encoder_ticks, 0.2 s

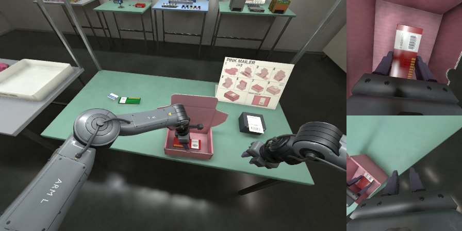R joints 107 58 -114 115 -68 -4 -1, 485 -291 143, 23 7 -97, -54 -82 -18, 30. L joints 92 1 -123 61 -47 23 -110, 580 -24 27, 0 -25 -97, -100 -2 1, 57. Torso joints 386. Base. Head 8 52. Camera 234 10 712, 61 8 -79, 14 -99 0
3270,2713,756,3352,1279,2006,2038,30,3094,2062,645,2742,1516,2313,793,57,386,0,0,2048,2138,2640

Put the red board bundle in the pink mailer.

3270,2714,755,3352,1279,2006,2038,30,3088,2061,643,2737,1520,2311,792,51,386,0,0,2048,2138,2640
